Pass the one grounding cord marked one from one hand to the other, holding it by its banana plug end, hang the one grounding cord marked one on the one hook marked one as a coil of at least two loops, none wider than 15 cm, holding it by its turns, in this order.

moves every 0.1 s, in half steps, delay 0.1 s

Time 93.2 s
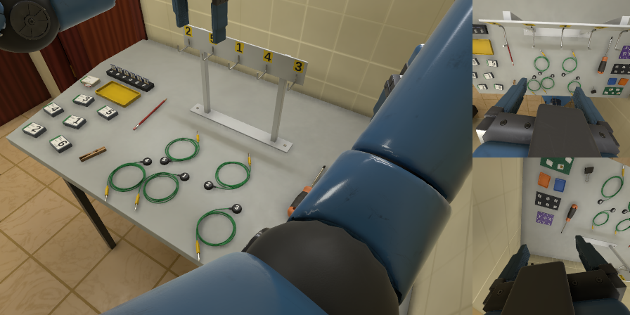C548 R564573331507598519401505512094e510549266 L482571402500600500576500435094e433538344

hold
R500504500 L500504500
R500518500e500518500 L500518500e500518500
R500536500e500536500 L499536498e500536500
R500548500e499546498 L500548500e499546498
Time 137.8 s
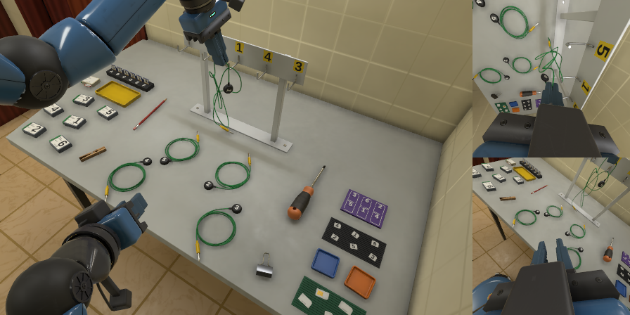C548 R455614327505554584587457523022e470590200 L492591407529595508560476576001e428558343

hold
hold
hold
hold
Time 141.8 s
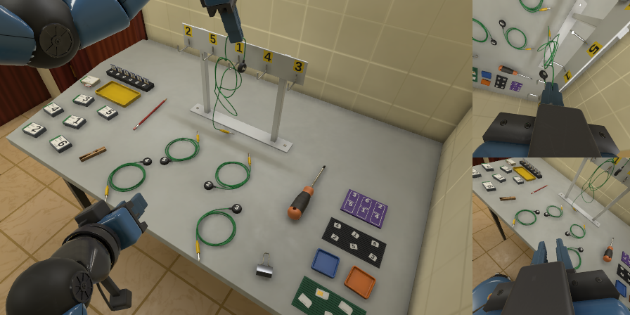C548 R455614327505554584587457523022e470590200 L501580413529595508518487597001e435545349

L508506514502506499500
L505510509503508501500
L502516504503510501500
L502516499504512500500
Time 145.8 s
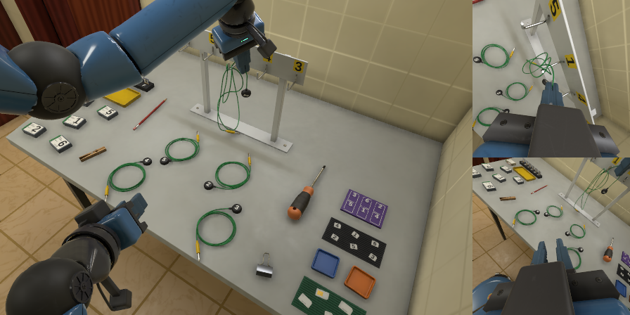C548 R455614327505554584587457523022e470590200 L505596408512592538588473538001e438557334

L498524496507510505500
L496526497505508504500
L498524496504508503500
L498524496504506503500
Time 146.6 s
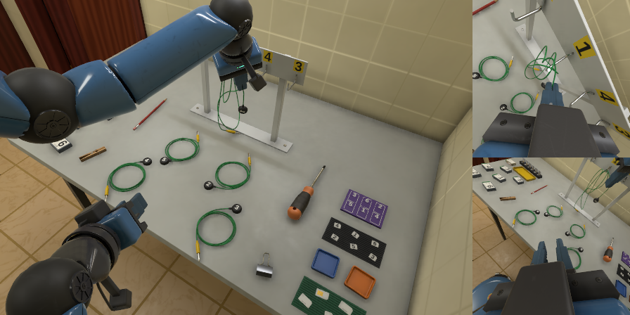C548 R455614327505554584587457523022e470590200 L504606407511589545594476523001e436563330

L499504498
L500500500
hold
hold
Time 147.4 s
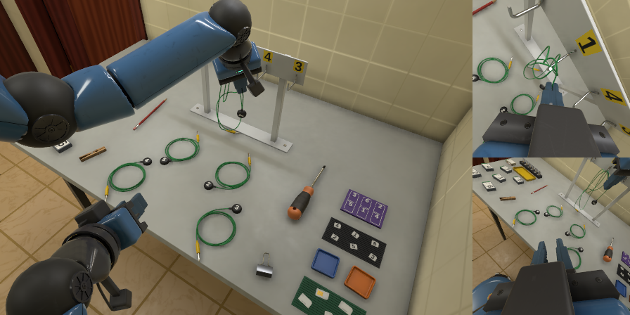C548 R455614327505554584587457523022e470590200 L504608407512588546595476521001e435564329

hold
hold
hold
hold
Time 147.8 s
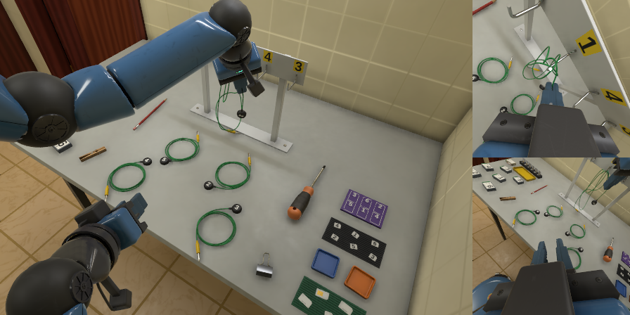C548 R455614327505554584587457523022e470590200 L504608407512588546595476521011e435564329

hold
L499496498
L497494495
L497490490
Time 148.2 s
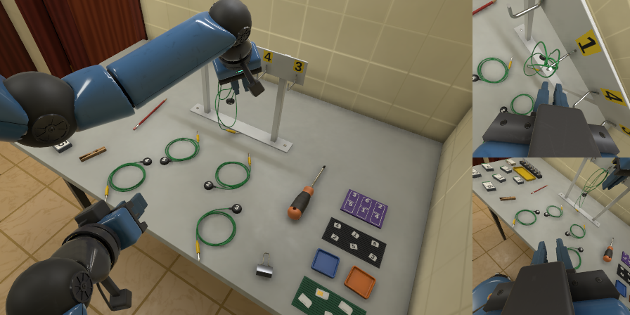C548 R455614327505554584587457523022e470590200 L504607407512588546595476521014e435564329

L494484485
L490480478500500500506
L486478471
L484474466
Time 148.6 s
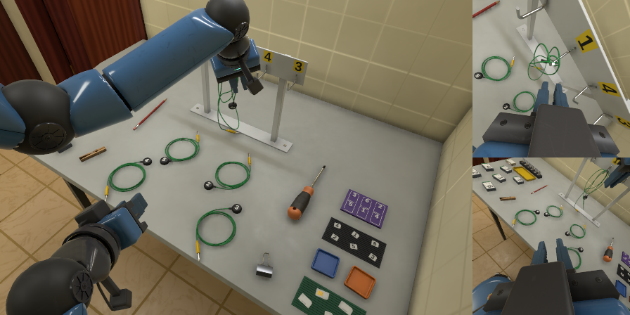C548 R455614327505554584587457523022e470590200 L502604402512588546595476521015e433567326

L480474463
L482478467
L488484477
L492492486
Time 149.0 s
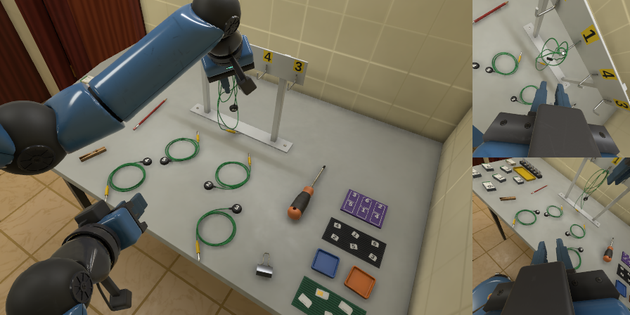C548 R455614327505554584587457523022e470590200 L498598395512588546595476521020e430571322

hold
hold
hold
L500498500
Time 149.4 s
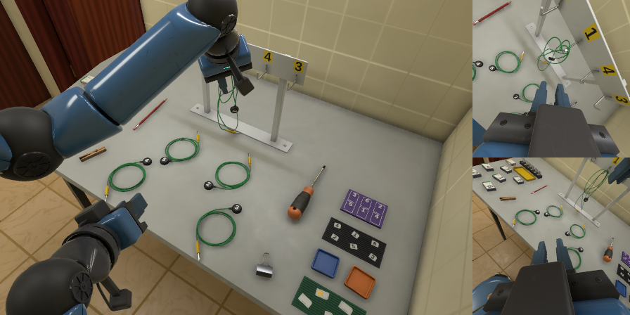C548 R455614327505554584587457523022e470590200 L498598394512588546595476521020e430572322

hold
hold
L500498500
hold
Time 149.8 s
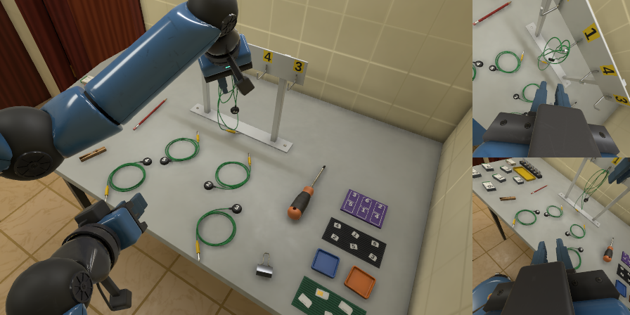C548 R455614327505554584587457523022e470590200 L498598394512588546595476521020e430572322

hold
hold
hold
hold
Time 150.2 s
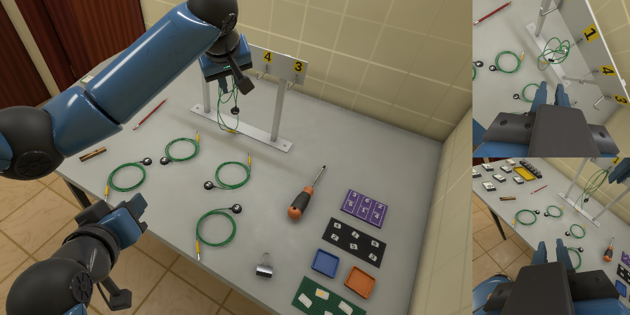C548 R455614327505554584587457523022e470590200 L498597394512588546595476521020e430572322

L497512499504498498500
L493528499510494497500
L487550500519490494500
L482568501525486491500
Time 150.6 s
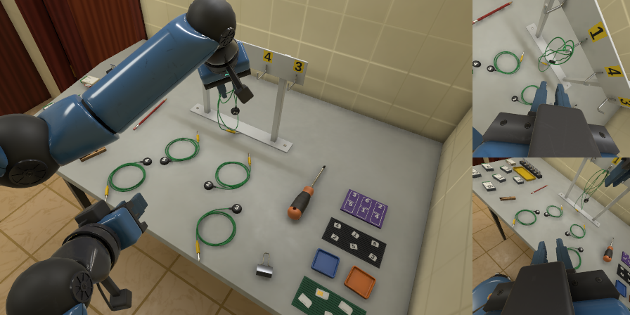C548 R455614327505554584587457523022e470590200 L496604394512584553593472524020e427575318

L479580500529486491500
L479580500529486491500
L484572504525488491500
L489562508519490494500
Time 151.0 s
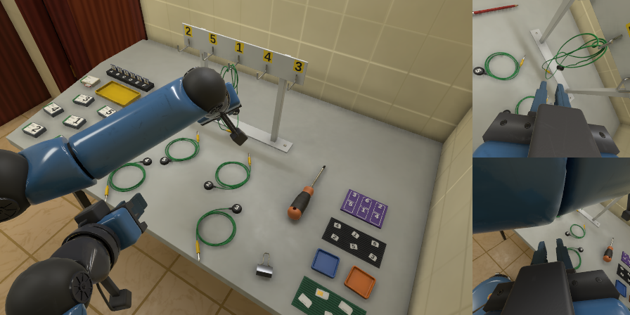C548 R455614327505554584587457523022e470590200 L492619394510572568589462526020e420581312

L493554517511494496500
L499544523
L502528520
L502518512
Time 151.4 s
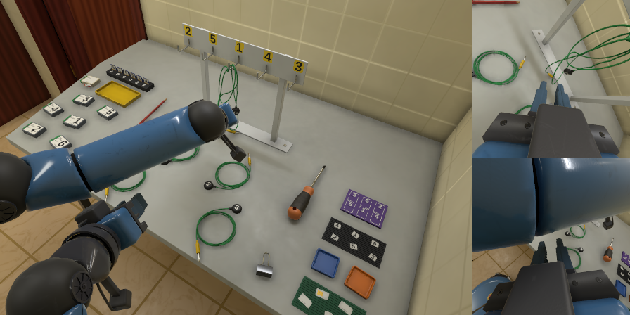C548 R455614327505554584587457523022e470590200 L492630399510567574587458527020e420581312

L501508506
hold
hold
L500502504
L500506513
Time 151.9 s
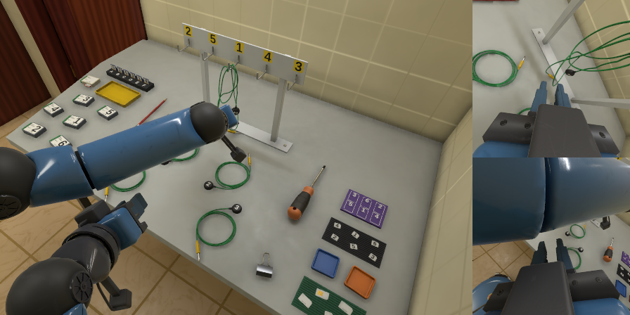C548 R455614327505554584587457523022e470590200 L492631400510567574587458527020e420581312

L502508524
L504512528
L503510523
L501506515
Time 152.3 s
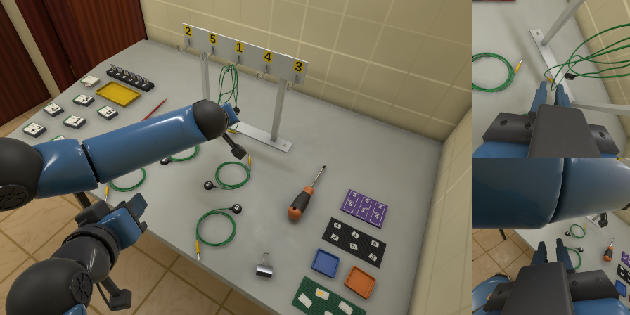C548 R455614327505554584587457523022e470590200 L492634405510567574587458527020e423578316

hold
L499500503
L498500501500498500496
L500500500
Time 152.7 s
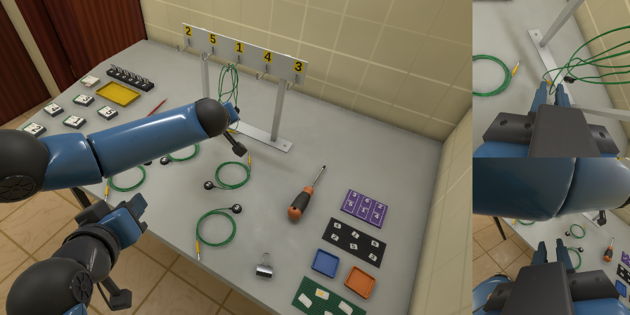C548 R455614327505554584587457523022e470590200 L493634407509567574587458527020e424577317

hold
L500500500500500500496
hold
L499498498500500500497
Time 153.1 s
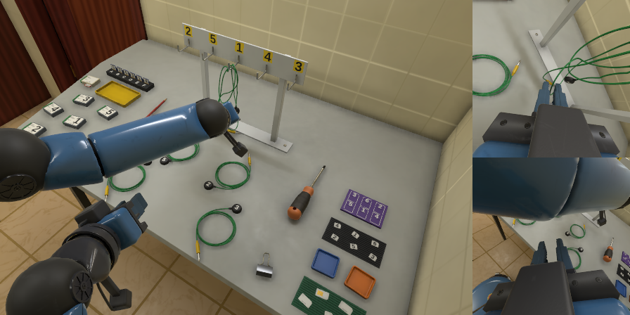C548 R455614327505554584587457523022e470590200 L493635407509567574587458527012e424577317

hold
L500500500500500500497
hold
L500500500500500500497
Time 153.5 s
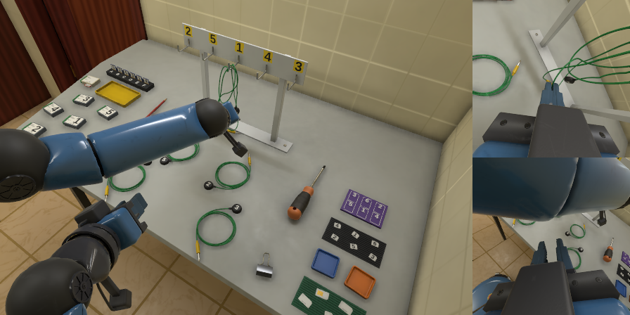C548 R455614327505554584587457523022e470590200 L493634406509567574587458527002e424577317

hold
hold
L500498500500500500506
L498498501500502500500
L496498500501506502500
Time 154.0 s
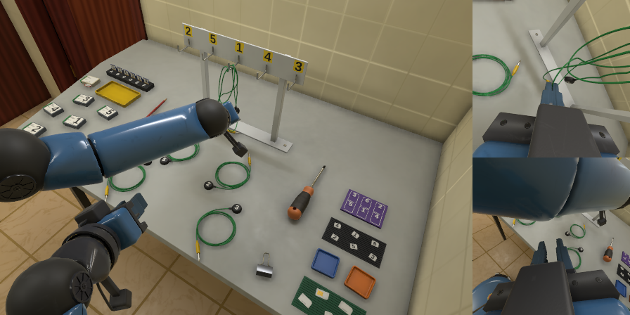C548 R455614327505554584587457523022e470590200 L493634406509567574587458527001e424577317

L489500501500512504500
L481500503499524510500
L473496505499536514500
L468498504500542516500
